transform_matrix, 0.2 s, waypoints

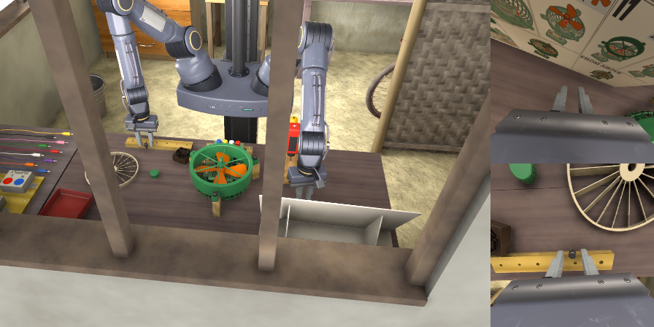R 314 -320 32, 0 0 -100, 6 -100 0, 33. L 583 278 92, 0 0 -100, 26 -97 0, 20. Base. Camera 1511 174 1085, -73 -7 -68, -10 99 1
right matrix: 0.998 0.056 -0.001 0.314 0.056 -0.998 0.001 -0.320 -0.001 -0.001 -1.000 0.032; gripper: 0.033
left matrix: 0.966 0.259 0.002 0.583 0.259 -0.966 0.001 0.278 0.002 -0.001 -1.000 0.092; gripper: 0.020
base: 0.000 0.000 0.000

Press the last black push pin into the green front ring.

right gripper: 0.000
left matrix: 0.966 0.259 0.001 0.583 0.259 -0.966 0.002 0.278 0.002 -0.002 -1.000 0.092
